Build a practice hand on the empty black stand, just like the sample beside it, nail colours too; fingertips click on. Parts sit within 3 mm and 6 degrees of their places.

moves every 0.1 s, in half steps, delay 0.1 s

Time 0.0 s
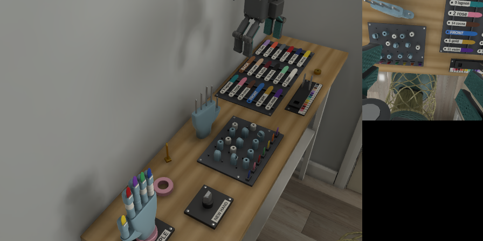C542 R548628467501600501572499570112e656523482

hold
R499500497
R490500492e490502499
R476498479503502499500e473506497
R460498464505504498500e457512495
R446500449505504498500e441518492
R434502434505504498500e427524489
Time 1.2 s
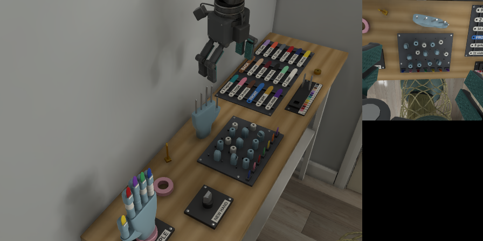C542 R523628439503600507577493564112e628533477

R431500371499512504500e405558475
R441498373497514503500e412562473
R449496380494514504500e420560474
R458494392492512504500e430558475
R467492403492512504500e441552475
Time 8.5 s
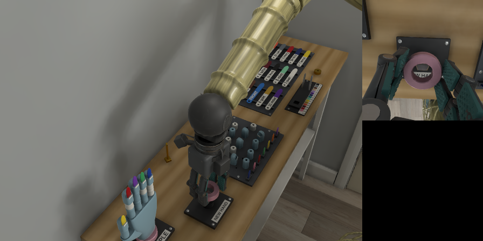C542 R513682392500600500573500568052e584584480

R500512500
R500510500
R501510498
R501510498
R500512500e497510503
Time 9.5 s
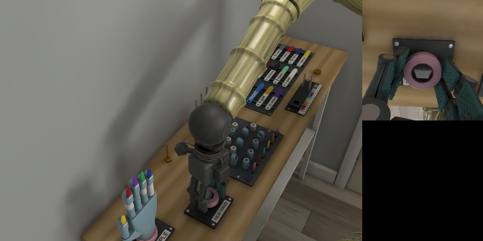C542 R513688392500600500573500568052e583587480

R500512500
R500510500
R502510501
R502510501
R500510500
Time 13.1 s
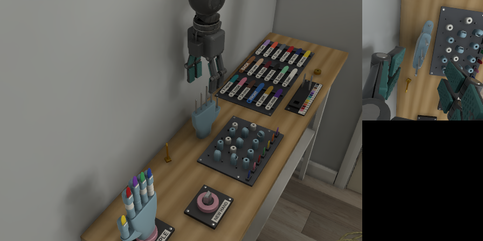C542 R513649458500600500574500432062e620557502

R501500498500500500500
R500500500500500500483
R500516500
R498538499500502500500
R498558499e485520507
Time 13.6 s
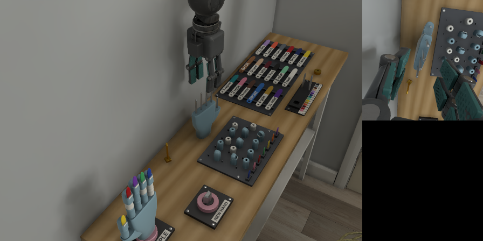C542 R513650458500600500574500432045e620558502

R500572500e481528510
R502578501e480530510
R500574500e480528508
R500560500e483524505
R501544498
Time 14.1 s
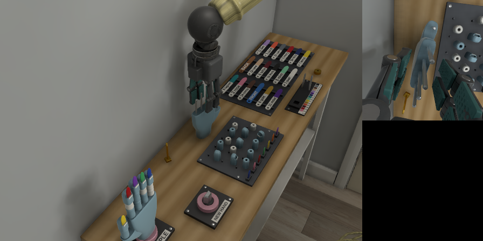C542 R513669458500600500573500432045e614564503

R500526500
hold
hold
hold
hold
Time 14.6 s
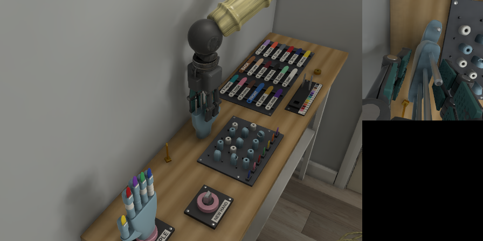C542 R513675458500600500573500432045e612567504

R501500498500500500460
R500500500500500500460
R500500500500500500460
hold
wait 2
R500488500
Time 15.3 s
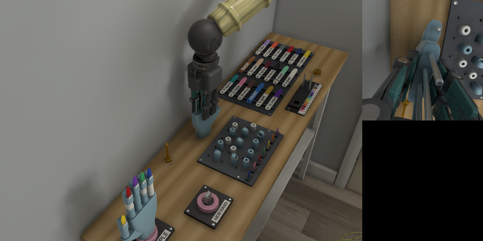C542 R513675458500600500573500432026e612567504

R501474498500498500500
R501464485500482500500e508494503
R499462472500462500500e504502506
R498472463500448500500e497508503
R500480460500442500500e492512504
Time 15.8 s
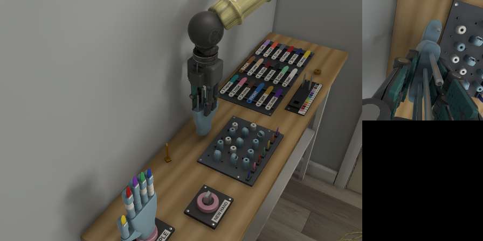C542 R513668455500600500585500447026e613566504

R500484458500438500500e490514503
R498486457499438502500e489516502
R499486455500438500500e487520502
R498486457500438500500e485518501
R500488458500438500500e484518498
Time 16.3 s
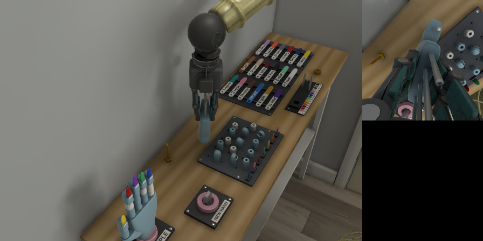C542 R513664443500600500600500502026e611570504

R501490456500438500500e484520498
R500492458500438500500e482520496
R498494457500438500500e480520495
R498496457500438500500e479522494
R498496457500438500500e479522494
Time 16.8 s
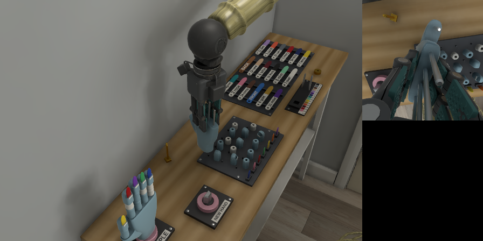C542 R513662431500600500582500558026e606575503

R498496457499438502500e479520493
R500496458499438502500e480520491
R500494458500440500500e480520491
R499494455500438500500e477522487
R498496457500438500500e477520487
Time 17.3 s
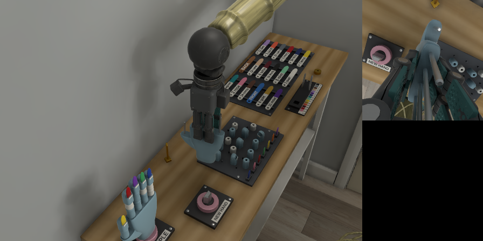C542 R513661420500600500536500593026e600581501

R500496458500438500500e479520488
R501494456500438500500e478520486
R501496456499438502500e479520486
R498496457499438502500e478520484
R500496458500438500500e477520481
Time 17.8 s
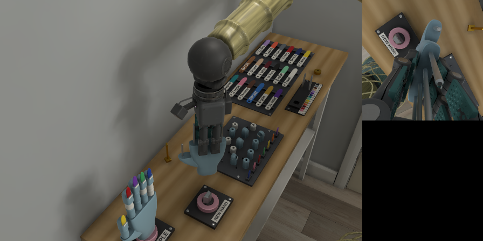C542 R513660408500600500478500598026e594586497

R500498458500438500500e475520480
R499498455500438500500e477520481
R500498458500440500500e478520479
R500500460499442502500e480518480
R499502468499454502500e484516486
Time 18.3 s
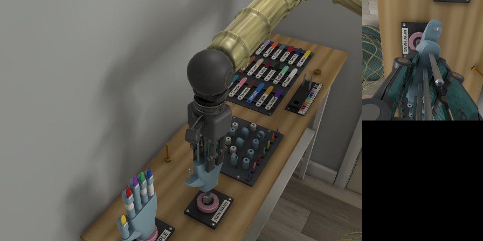C542 R513659396500600500428500569026e587592491

R499506478500468500500e487514489
R500504489500484500500
hold
hold
hold
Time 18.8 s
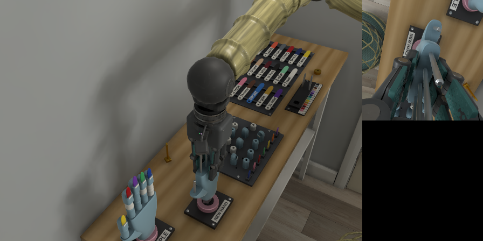C542 R513660392500600500416500553026e585594489

R500500500
R500504500
R500508500
R500510500
R500510500
R500510500
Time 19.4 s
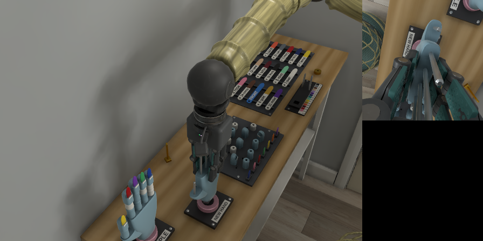C542 R512662392500600500416500554026e584595489

R500510500
R500510500
R500510500e497514503
R500510500e497510501
R500512500e499506502
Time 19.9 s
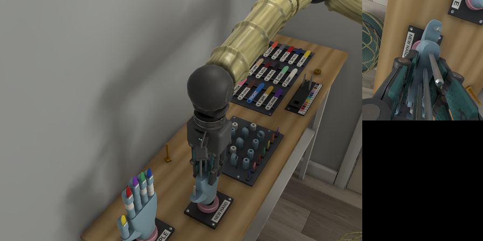C542 R513665392500600500416500554026e584597489

R500510500
R500510500
R500510500
R500508500
R500504500
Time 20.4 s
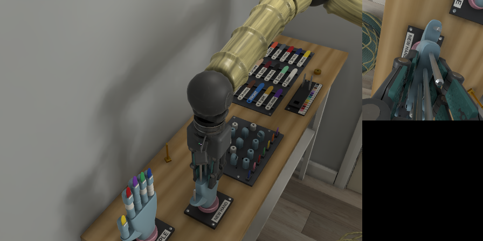C542 R512668392500600500416500554026e583598489

hold
hold
R500500500
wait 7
R500500500500500500516
hold
hold
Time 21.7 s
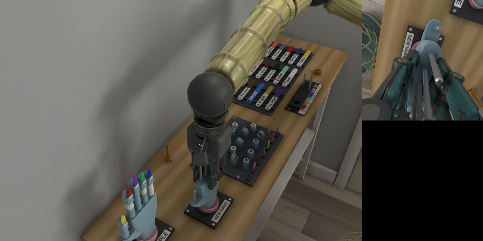C542 R512669392500600500416500554034e583598489

hold
hold
R500490500
R500474500
R502448501500498500500e508478501
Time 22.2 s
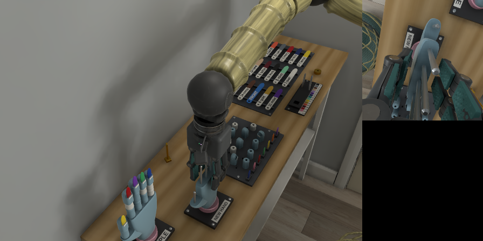C542 R512667392500600500416500554042e584598489

R505424504500496500500e513468500
R508408507500488500500e520460505
R513402511500480500500e521462507
R525426520500466500500e522478521
R535464532500450500500e525500537
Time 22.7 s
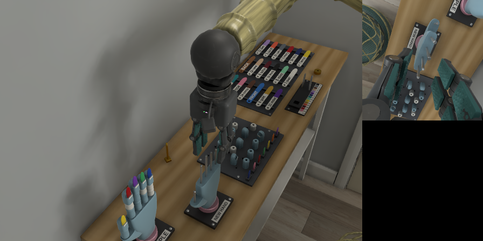C542 R515645394500600500410500543042e588589490

R542494538500440500500e526520547
R543510539500440500500e525530549
R544524537500440500500e523536549
R542534536500438500500e523542549
R542554538500438500500e523550549
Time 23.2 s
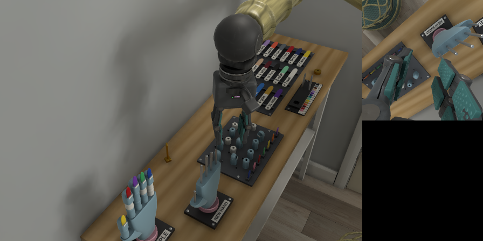C542 R526646405499600500401499490042e595594502

R542574536501440498500e523560549
R542584536503442499500e522564546
R540588536502442501500e524566545
R541588534500442500500e529564544
R541588534500444500500e530562541
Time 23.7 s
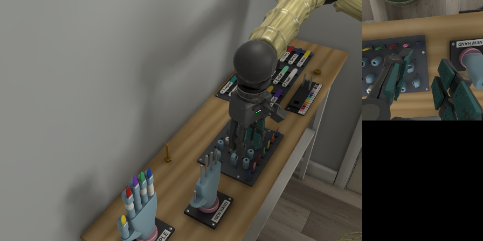C542 R537667415499600500422500438042e601610515

R534572529500452500500e530550536
R524552521500464500500e520536522
R515530512501480498500
R505510504
R502500501500498500500
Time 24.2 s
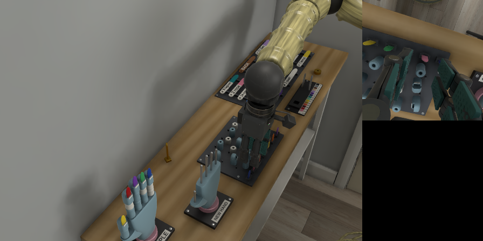C542 R544682421500600500446500416042e607622523

hold
R500500500
hold
R504500512500496500500
R509500533500488500500
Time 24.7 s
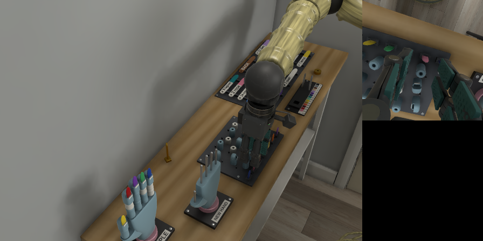C542 R544682421500600500447500415042e607622523

R517500559500478500500e547508536
R523500578500470500500e567512550
R527500590500466500500e575514550
R526498592500464500500e580510550
R525498590500464500500e581504546
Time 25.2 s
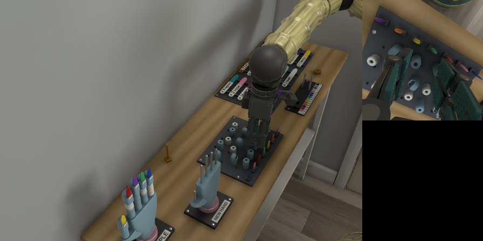C542 R549682440500600500470500405042e621624534

R524500587502466501500e579504541
R521500573502472501500e562504529
R515500552500480500500e548506521
R509500529501488498500
R502500511
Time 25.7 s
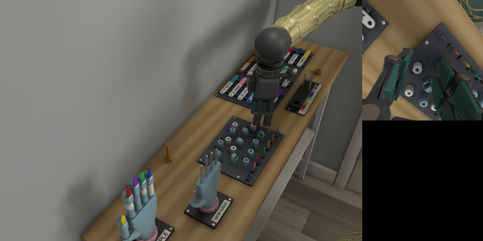C542 R555682459500600499495499400042e640625544

hold
hold
R501512498500500500483
R499526496
R499534497e499520502
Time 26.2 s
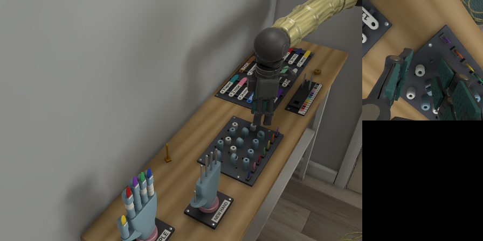C542 R555684460500600500496500400032e641625544

R501532498e501520503
R501528498e501518503
R500522500e498516499
R500514500
R500506500
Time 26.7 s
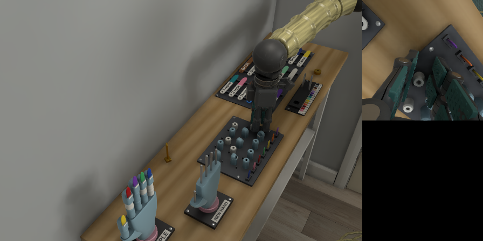C542 R555691459501600500496500400025e641630544

hold
hold
R501500498502500501475
hold
hold
hold
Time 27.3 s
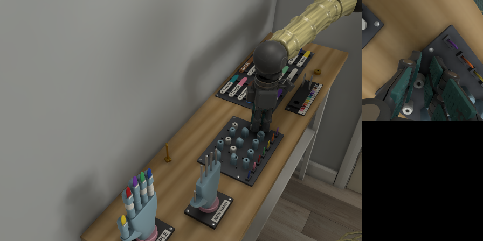C542 R555691459500600500496500400016e640630544

R500492500
R498478499
R493458491500510500500e494480498
R483442475498524499500e475468487
R471438456498540499500e455462478
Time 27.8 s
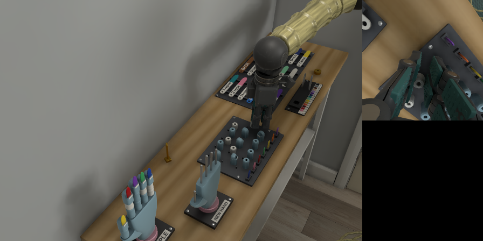C542 R554687459500600500493500400016e640628544

R461444442500554500500e437460467
R458452434501560498500e432462463
R458456434500562500500e431462456
R458454432500562500500e435460456
R457454431500562500500e437458452
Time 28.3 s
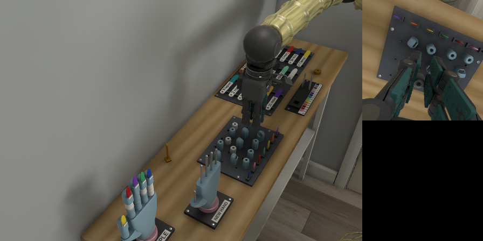C542 R545672444500600500447500415016e624617535

R456454433500564500500e441456451
R458454434500564500500e444454448
R458454434500564500500e449454448
R458454434500562500500e450456444
R456454433499562502500e453452441
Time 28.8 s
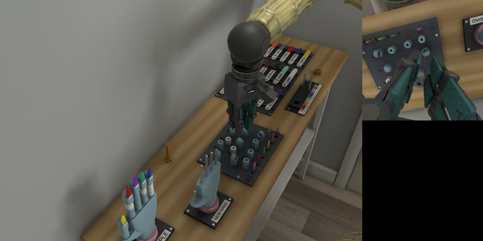C542 R533660425501600500408501460016e608605520

R456454433499564502500e456452440
R458456434500562500500e457454436
R458458434500562500500e462454435
R458462434500562500500e464456434
R459466436500562500500e467460433
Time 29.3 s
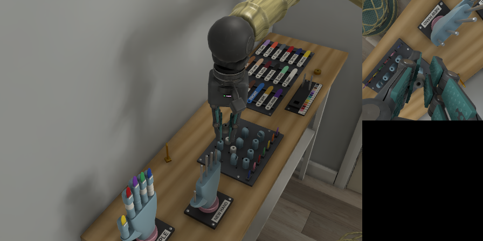C542 R522648407500600500402500518016e595592502

R466486447500552500500e475472446
R478512467499532502500e481494470
R490522486499514502500
hold
hold
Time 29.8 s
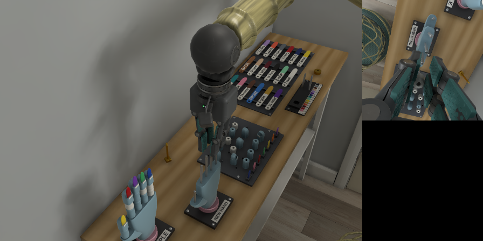C542 R514646396500600500415500553016e589587490

R500500500500500500500
hold
R501502498
R503506497
R503510497
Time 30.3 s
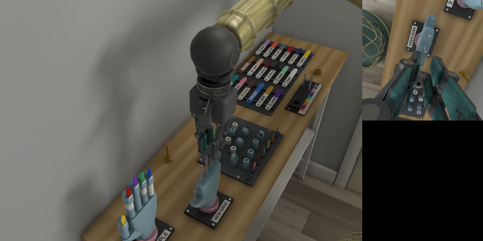C542 R514647395500600500416500554016e589587490

R501512498
R500510500
R500508500
hold
hold
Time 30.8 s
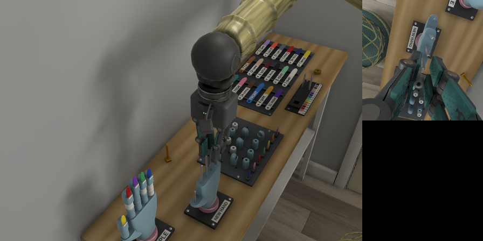C542 R515650395500600500416500554016e588587490

hold
R500514500
R500530500e496518505
R500542500e494526506
R500544500e494522504
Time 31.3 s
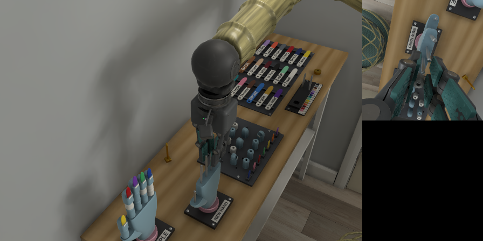C542 R515654395500600500416500553016e588589491

R502536501e496518505
R502526501
R500512500
hold
hold
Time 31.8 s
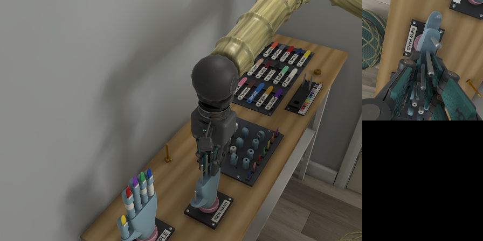C542 R515661395500600500415500553016e587593491

R500502500
R500502500500500500510
R500502500498500499509
hold
hold
R500496500
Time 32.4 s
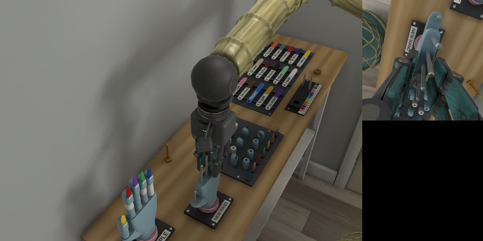C542 R515661395501600500416501553025e587594492

R501484498
R500466500
R500438500e510472497
R502420501499504502500e513466498
R509432510497518503500e523468513
